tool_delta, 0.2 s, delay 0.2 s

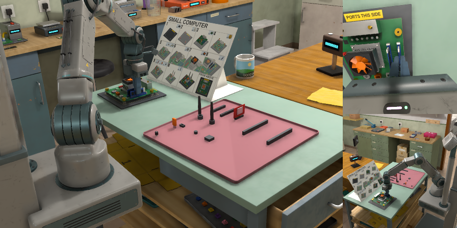R -167 580 1528, 0 100 0, 57 0 -82, 2. Base. Camera 626, -2 41 91, 100 6 0

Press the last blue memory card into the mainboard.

R501501500500500500510 B500500500
